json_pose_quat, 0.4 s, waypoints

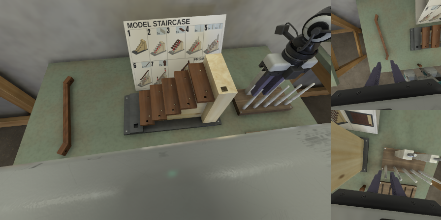R 406 -407 875, 0 0 -100, -2 -100 0, 32. L 390 379 1078, 1 0 -100, 0 -100 0, 35. Base. Head -8 62. Camera 134 -9 1336, 47 -6 -88, -14 -99 0
{"right": {"position": [0.406, -0.407, 0.875], "rotation": [0.000, -1.000, 0.012, 0.002], "gripper": 0.032}, "left": {"position": [0.390, 0.379, 1.078], "rotation": [0.000, 1.000, -0.002, 0.003], "gripper": 0.035}, "base": [0.000, 0.000, 0.000], "head": [-0.137, 1.081]}

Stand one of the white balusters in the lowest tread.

{"right": {"position": [0.406, -0.406, 0.820], "rotation": [0.000, -1.000, 0.012, 0.000]}, "head": [-0.137, 1.080]}
